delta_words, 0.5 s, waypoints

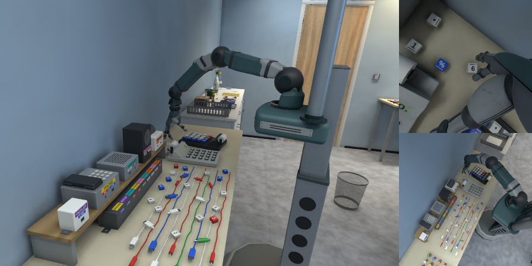R -100 482 1393, 56 80 -22, -74 60 29, 96, tips 26 -10 124, 26 139 102, 4 113 125. Base. Camera 1373, 2 32 95, 100 -5 0

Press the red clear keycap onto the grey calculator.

R left 1 down 12 cw 3t499500500i500500500m500500500
